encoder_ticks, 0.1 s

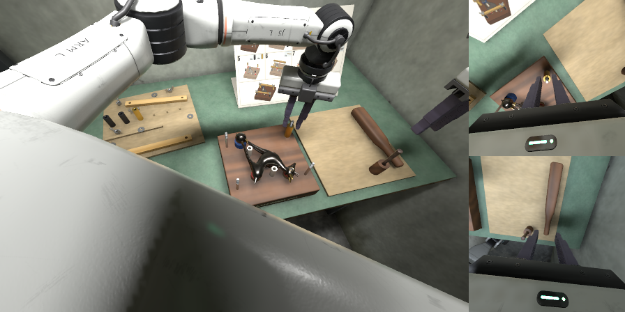R joints 100 24 -116 43 -68 83 -23, 630 -298 163, 0 0 -100, 61 -79 0, 44. L joints 89 8 -97 64 -88 83 67, 543 28 110, 0 0 -100, 19 -98 0, 27. Torso joints 367. Base. Head 25 59. Camera 131 28 540, 46 22 -86, 42 -91 0
3188,2327,725,2533,1279,2987,1783,44,3060,2139,947,2781,1045,2994,2813,27,367,0,0,2048,2332,2722

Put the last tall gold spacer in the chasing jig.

3188,2326,725,2533,1279,2987,1783,44,3093,2187,962,2837,1062,3025,2820,34,367,0,0,2048,2332,2722
